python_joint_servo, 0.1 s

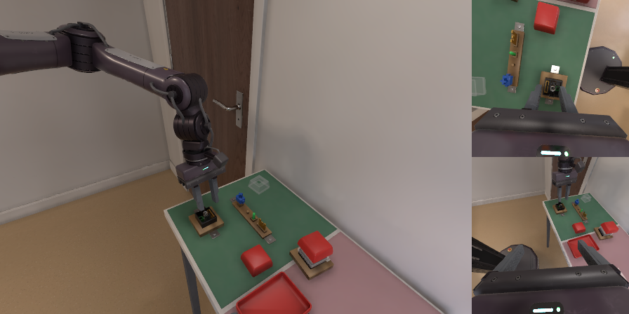R joints 17 89 -27 136 -43 20 -129, 359 -138 220, 12 75 -65, 99 -7 10, 110. L joints 80 54 -95 101 -67 -3 -117, 479 197 83, 7 -20 -98, -96 -29 0, 35. Torso joints 808. Camera 373 -240 529, 32 76 -56, 93 -37 2
right.servo_j([0.297, 1.550, -0.468, 2.365, -0.747, 0.351, -2.246])
right.gripper.move(0.110)
left.servo_j([1.403, 0.934, -1.665, 1.768, -1.168, -0.051, -2.044])
left.gripper.move(0.035)
torso.move(0.808)

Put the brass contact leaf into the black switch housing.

right.servo_j([0.298, 1.548, -0.468, 2.364, -0.749, 0.351, -2.246])
left.servo_j([1.394, 0.908, -1.641, 1.751, -1.163, -0.087, -1.895])
left.gripper.move(0.037)
